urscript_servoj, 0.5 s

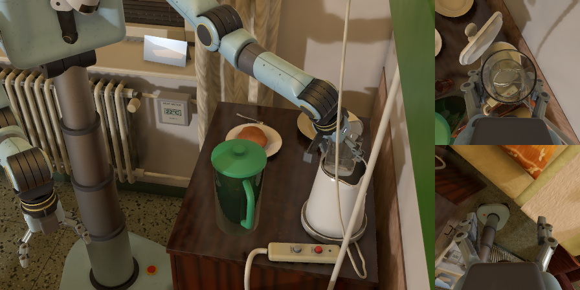R joints 29 0 85 0 -115 0, 516 -241 242, 0 0 -100, 0 -100 0, 104. L joints 64 8 24 -26 -84 99, 650 445 284, -1 50 -87, 97 21 11, 76. Torso joints 706. Camera 1264 -321 1075, -65 42 -64, 55 83 -1
servoj([0.5104, -0.0004, 1.4911, -0.0006, -2.0009, 0.0000]) # right
rq_move(0) # right
servoj([1.1099, 0.1377, 0.4109, -0.4619, -1.4735, 1.7218]) # left
rq_move(67) # left
set_torso([0.706])

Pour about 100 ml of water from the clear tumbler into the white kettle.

servoj([0.5096, -0.0008, 1.4936, -0.0010, -2.0025, 0.0000]) # right
servoj([1.0594, 0.1656, 0.5323, -0.3494, -1.4952, 1.6901]) # left
rq_move(102) # left
